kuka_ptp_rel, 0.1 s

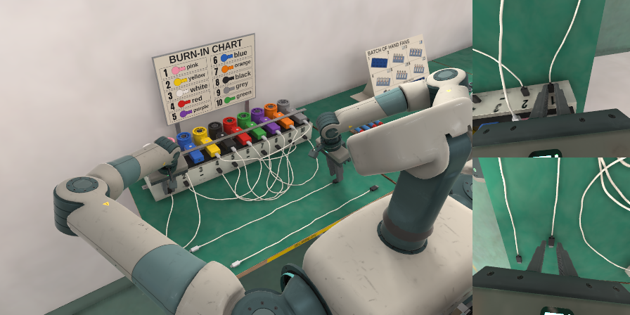R joints 104 54 -122 117 -99 84 -24, 520 -390 836, -2 -29 -96, 100 -6 0, 28. L joints 97 29 -112 85 -102 60 -119, 777 185 853, 38 0 -93, 1 100 0, 16. Torso joints 644. Base. Camera -98 348 1657, 70 -36 -62, -49 -87 -5

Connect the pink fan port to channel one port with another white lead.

R: PTP_REL {A1 0.04, A2 0.04, A3 0.00, A4 0.10, A5 -0.02, A6 0.03, A7 0.06}
L: PTP_REL {A1 0.20, A2 0.39, A3 -0.12, A4 1.15, A5 -0.44, A6 0.14, A7 0.84}
L: GRIP(0.0)
